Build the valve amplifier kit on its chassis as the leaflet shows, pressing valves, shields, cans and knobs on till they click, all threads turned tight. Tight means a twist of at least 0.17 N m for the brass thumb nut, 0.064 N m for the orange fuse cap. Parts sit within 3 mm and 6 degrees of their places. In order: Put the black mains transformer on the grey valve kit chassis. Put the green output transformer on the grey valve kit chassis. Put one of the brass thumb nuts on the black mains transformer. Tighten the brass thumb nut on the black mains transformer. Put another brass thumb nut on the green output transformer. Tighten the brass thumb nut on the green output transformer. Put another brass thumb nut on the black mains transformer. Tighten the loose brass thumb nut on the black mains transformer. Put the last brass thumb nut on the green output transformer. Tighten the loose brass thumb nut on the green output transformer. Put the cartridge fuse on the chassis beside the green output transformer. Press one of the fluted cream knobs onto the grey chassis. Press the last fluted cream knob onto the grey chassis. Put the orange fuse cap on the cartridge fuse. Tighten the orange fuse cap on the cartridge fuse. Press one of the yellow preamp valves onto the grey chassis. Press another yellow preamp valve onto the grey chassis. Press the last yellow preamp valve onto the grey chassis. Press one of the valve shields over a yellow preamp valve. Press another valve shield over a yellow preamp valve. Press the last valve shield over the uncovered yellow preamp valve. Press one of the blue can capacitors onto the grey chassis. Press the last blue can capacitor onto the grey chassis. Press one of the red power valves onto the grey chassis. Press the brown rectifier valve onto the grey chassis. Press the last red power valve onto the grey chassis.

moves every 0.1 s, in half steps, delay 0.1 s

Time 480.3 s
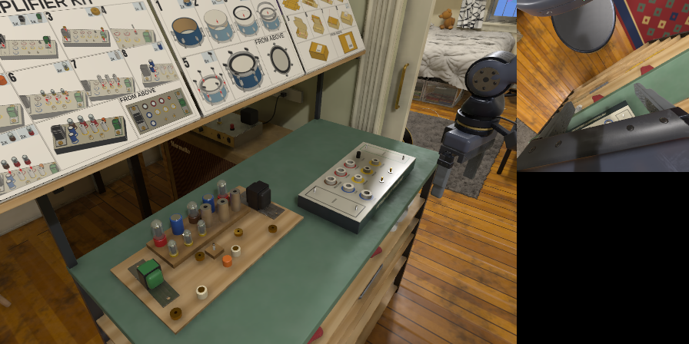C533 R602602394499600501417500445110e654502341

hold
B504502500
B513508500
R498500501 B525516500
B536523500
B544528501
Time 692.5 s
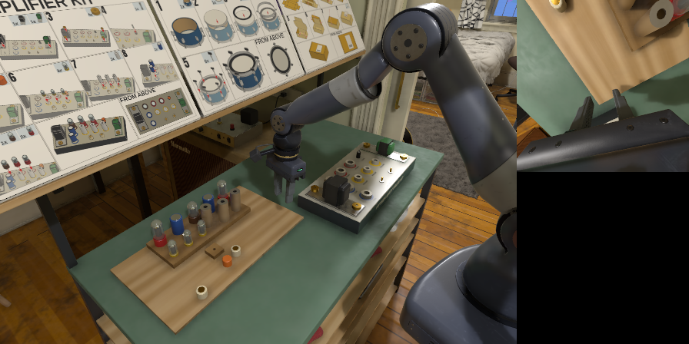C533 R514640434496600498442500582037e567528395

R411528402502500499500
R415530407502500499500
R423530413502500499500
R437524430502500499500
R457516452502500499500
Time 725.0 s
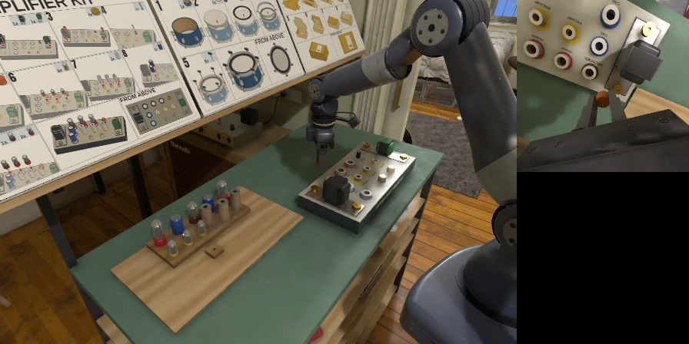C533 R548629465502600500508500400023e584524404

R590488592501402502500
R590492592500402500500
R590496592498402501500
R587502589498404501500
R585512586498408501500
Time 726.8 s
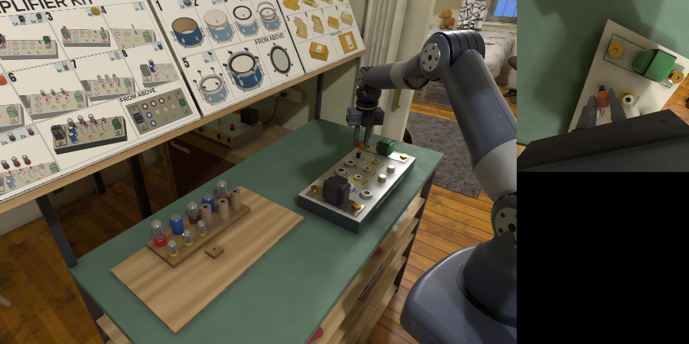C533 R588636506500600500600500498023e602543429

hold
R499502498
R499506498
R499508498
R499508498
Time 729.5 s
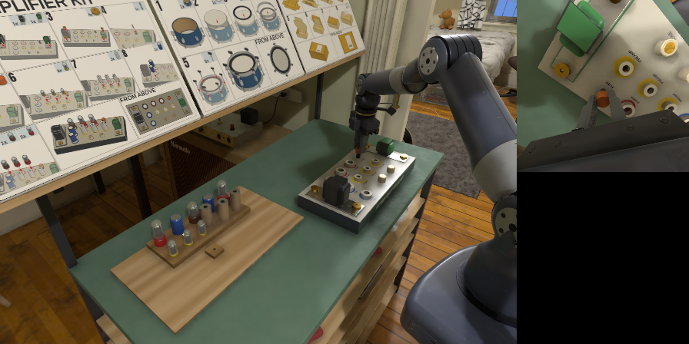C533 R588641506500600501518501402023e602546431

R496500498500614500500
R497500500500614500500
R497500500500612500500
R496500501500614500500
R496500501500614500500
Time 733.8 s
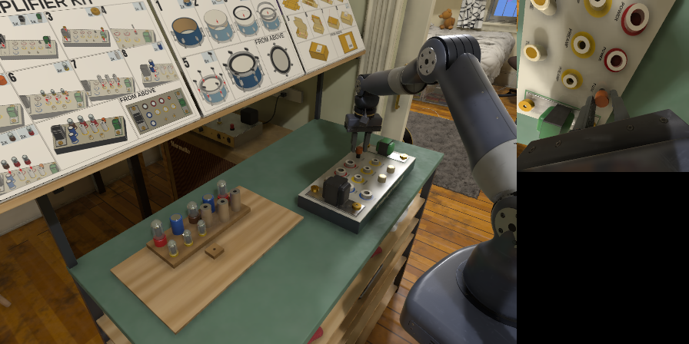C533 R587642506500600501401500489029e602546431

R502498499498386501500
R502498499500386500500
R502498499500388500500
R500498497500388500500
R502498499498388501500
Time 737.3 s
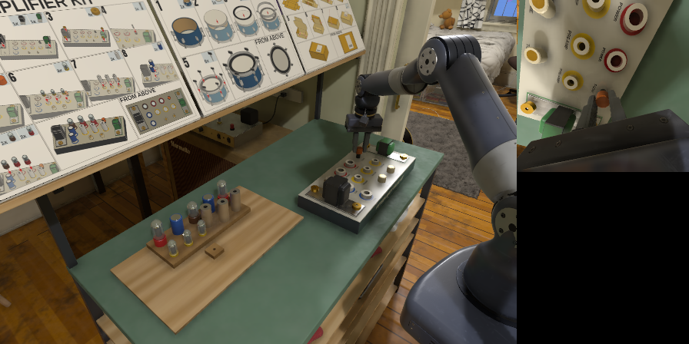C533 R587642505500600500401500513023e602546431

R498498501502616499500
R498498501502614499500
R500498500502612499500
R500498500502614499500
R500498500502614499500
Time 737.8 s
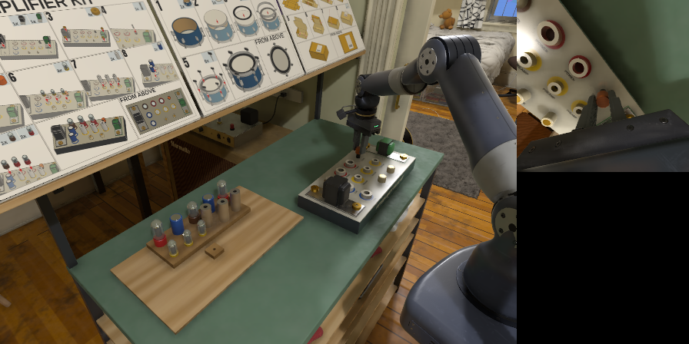C533 R587642506500600500462500592023e602546431

R499498498500614500500
R499498498500614500500
R499498498500612500500
R499498498500614500500
R499498498500604500500
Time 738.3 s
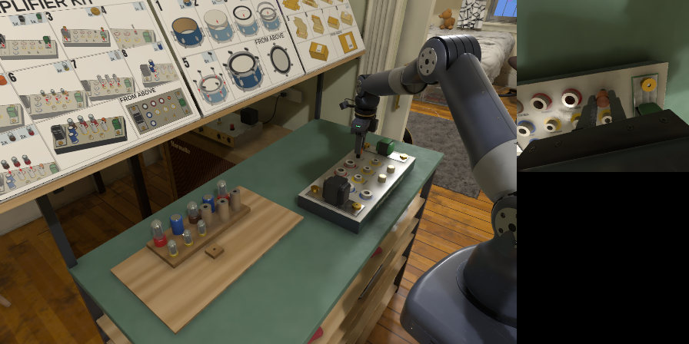C533 R587642506500600501562500578023e602546431

R499498498500568500500
hold
hold
hold
R499498498500452500510
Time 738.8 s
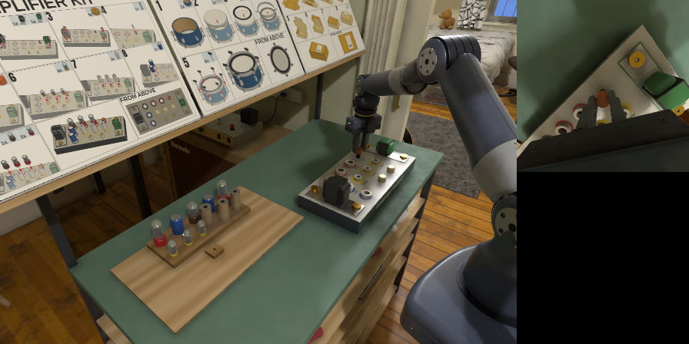C533 R587642506500600501593500538023e602546431

R499498498498406501506
R500498497498386501500
R502498499498388501500
R502498499501390502500
R500500497501386502500
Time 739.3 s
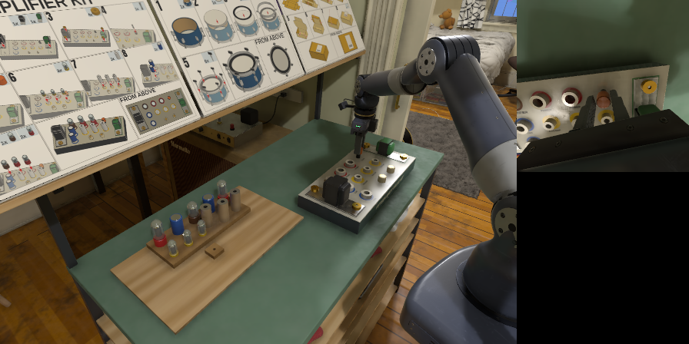C533 R587642506500600500532500595029e602546431

R500498497500386500500
R502498499500386500500
R502498499498388501500
R502498499498390501500
R500498497500388500500
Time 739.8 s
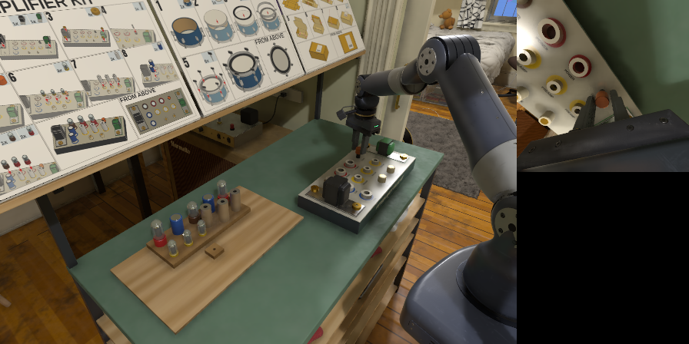C533 R587642506500600500441500581029e602546431

R500498497500386500500
R500498497500386500500
R502500499498386501500
R502498499498386501500
R502498499500388500500
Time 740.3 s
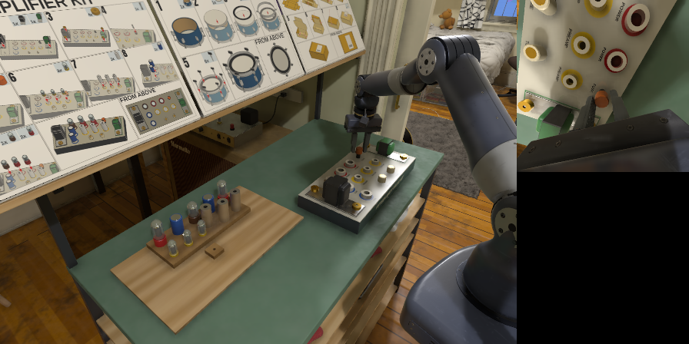C533 R587642506500600500401500488029e602546431

R502498499501386502500
R500498497501388502500
R502498499500388500500
R500498497500388500500
R500498497500386500500
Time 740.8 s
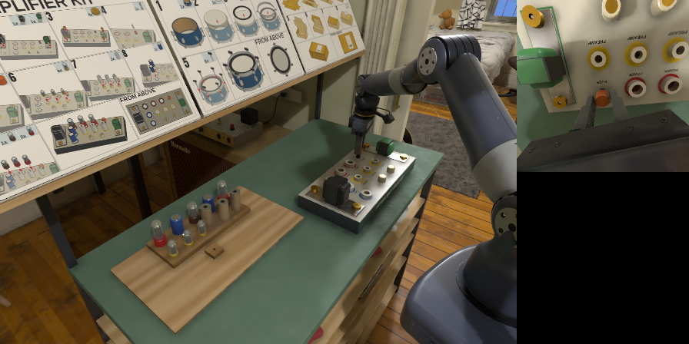C533 R587642506500600501460501408029e602546431

R502498499500388500500
R502498499500388500500
R502500499500388500500
R500498497500388500500
R500498497498386501500
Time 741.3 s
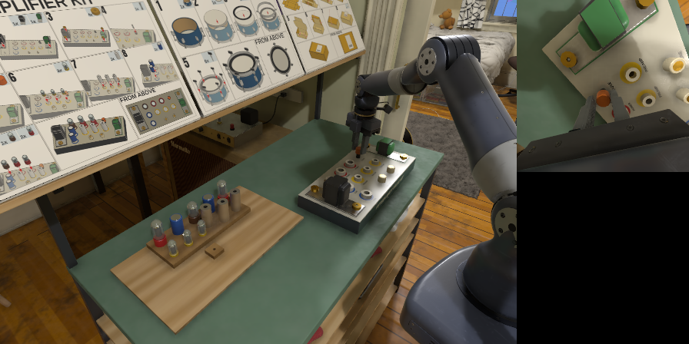C533 R587642506500600501560500420029e602546431

R502498499498386501500
R502498499500394500500
R502498499501434502500
R500498497501476502500
R502498499500496500500
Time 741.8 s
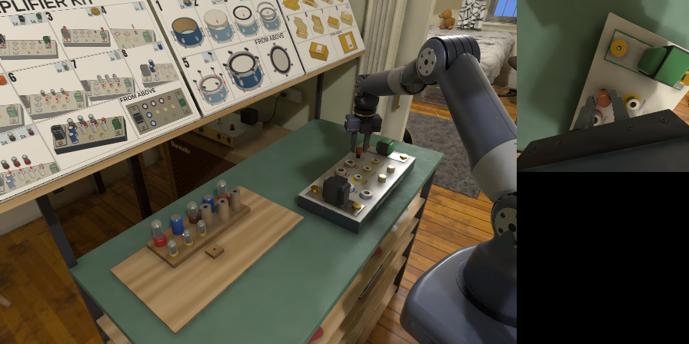C533 R587642506500600500600500499029e602546431

hold
hold
R500498497500548500482
R500498497500594500500
R502498499502612499500
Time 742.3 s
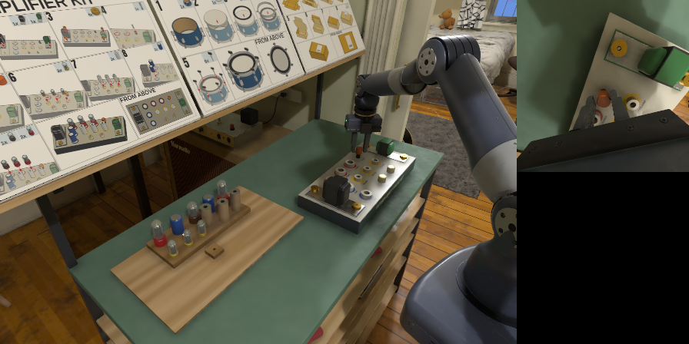C533 R587642506500600500599500488027e602546431

R499498498502612499500
R499498498500614500500
R499498498500614500500
R499498498502614499500
R497498500502612499500
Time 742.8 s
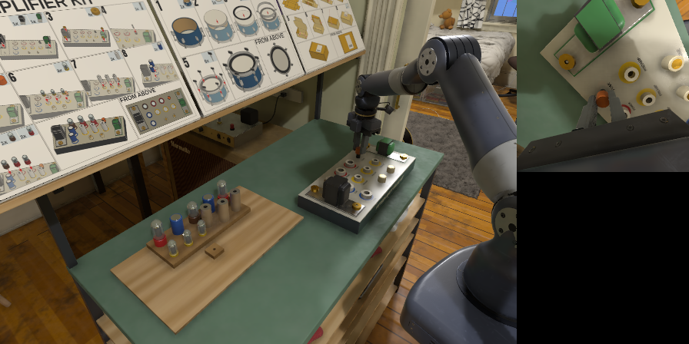C533 R587642506500600500539500408022e602546431

R497498500500612500500
R497498500500614500500
R497498500500614500500
R497498500500614500500
R497498500502614499500
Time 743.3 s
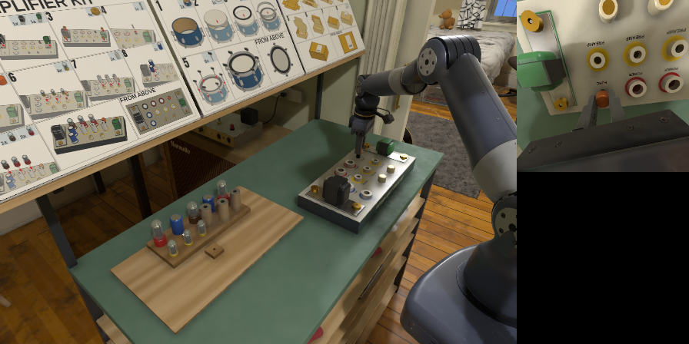C533 R587642505500600500439500421022e602546431

R497498500502614499500
R497498500501612502500
R497498500503614500500
R498498501502614499500
R498498501502612499500
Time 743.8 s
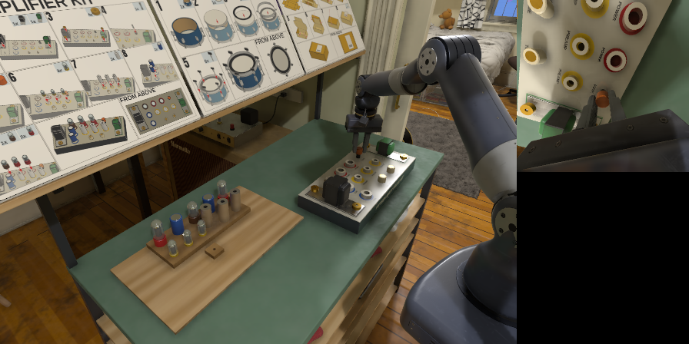C533 R587642505500600500401500514022e602546431

R498498501502612499500
R498498501502614499500
R500498500502612499500
R499498498502614499500
R499498498500614500500
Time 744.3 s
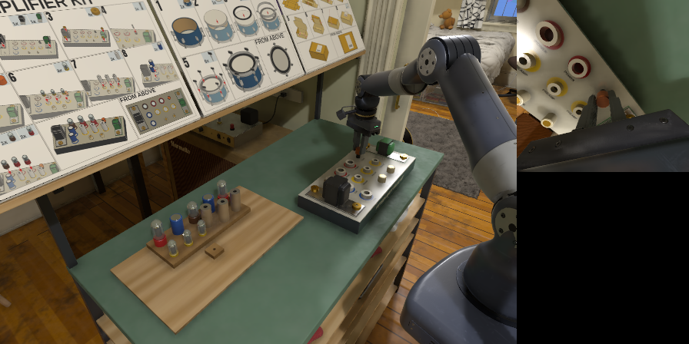C533 R587642506500600500463500593022e602546431

R499498498500614500500
R499498498500614500500
R499498498500614500500
R499498498500612500500
R499498498500606500500
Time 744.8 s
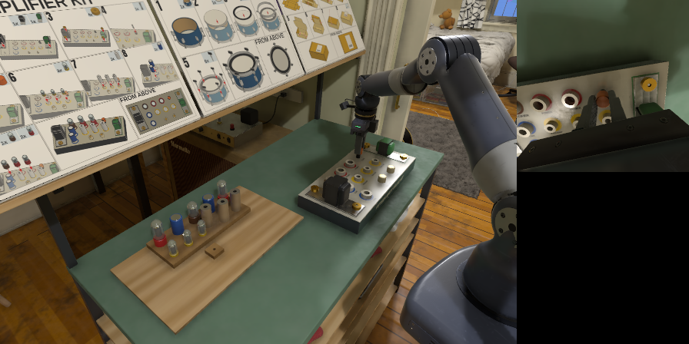C533 R587642506500600500571500570022e602546431

R499498498500564500500
R499498498500524500500
hold
hold
R499498498500450500510
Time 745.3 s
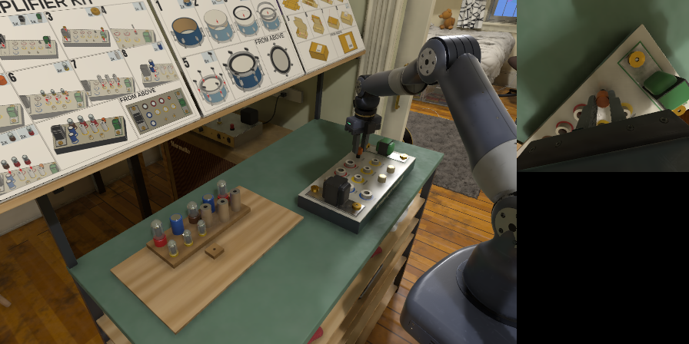C533 R587642506500600500593500537022e602546431

R499498498500402500507
R499498498500384500500
R500498497498382501500
R502498499498382501500
R502498499500382500500
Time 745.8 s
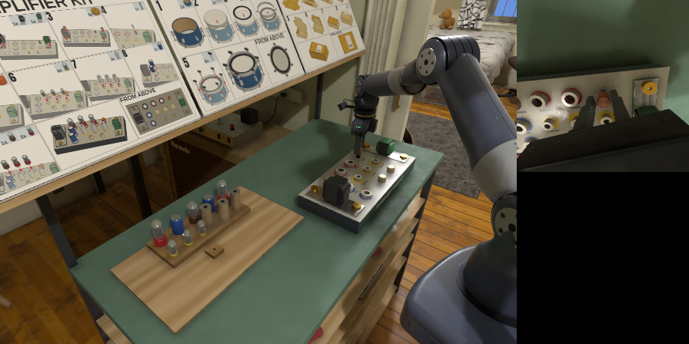C533 R587642506500600500539500592029e602546431

R502498499500384500500
R500498497498384501500
R502498499498382501500
R502498499501382502500
R502498499501382502500
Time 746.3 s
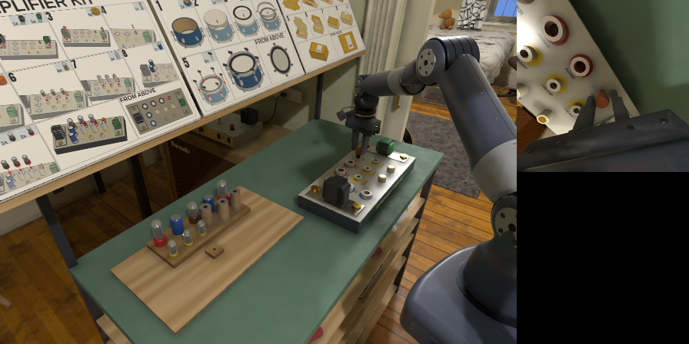C533 R587642506500600500436500577029e602547431

R500498497500382500500
R500500497498384501500
R500500497498384501500
R502498499500382500500
R502498499500392500500
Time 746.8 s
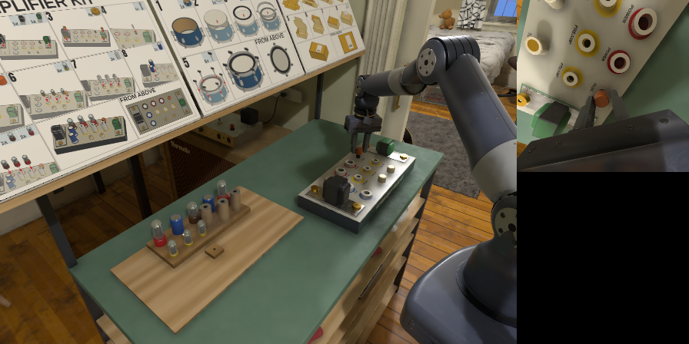C533 R587642506500600500405500468029e602547431

R502498499500432500500
R502498499500474500500
hold
hold
R500498497500548500481
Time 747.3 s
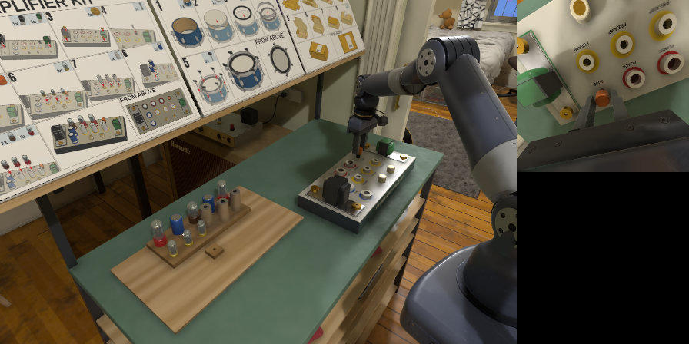C533 R587642506500600500426500432029e602547431

R500498497500594500500
R502498499502610499500
R500498497502612499500
R499498496500612500500
R499498496500606500500
